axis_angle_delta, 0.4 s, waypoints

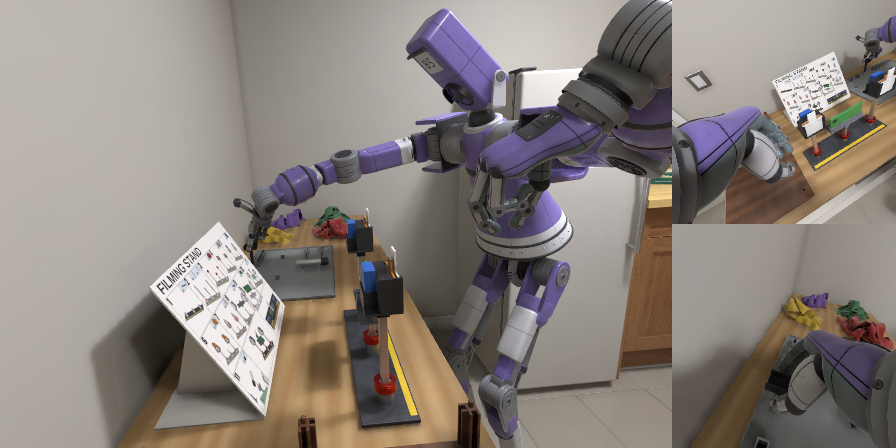R 653 -466 913, 34 -17 -93, -43 -90 1, 40, tips 15 19 124, 24 74 125, 6 75 125, -10 40 66. L 533 452 1160, -13 -22 -97, -86 51 0, 13, tips 15 -33 124, 24 -60 126, 6 -61 125, -10 -40 66. Base. Camera 914 755 1283, -42 -87 -25, -89 45 -6

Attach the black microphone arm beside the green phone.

right position: 0.0 0.0 0.0; gripper: 3.0; thumb: 0.0 0.5 0.0; index: 0.0 -0.7 0.0; middle: 0.0 -0.5 0.0; ring: 0.0 0.0 0.0
left position: 0.0 0.0 0.0; gripper: 1.2; index: 0.0 -0.1 0.0; ring: 0.0 0.0 0.0
base: 0.0 0.0 0.0
